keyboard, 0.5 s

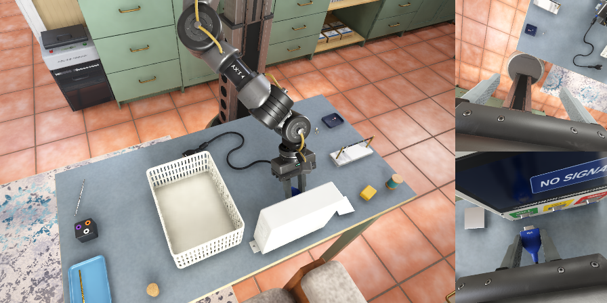R 209 682 375, 19 89 -42, -91 0 -41, 33. L 311 265 799, 0 100 0, -85 0 -52, 110. Camera 730, 2 80 61, 100 -3 0

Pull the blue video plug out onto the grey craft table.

R> a43 f13 s14 q6 x33
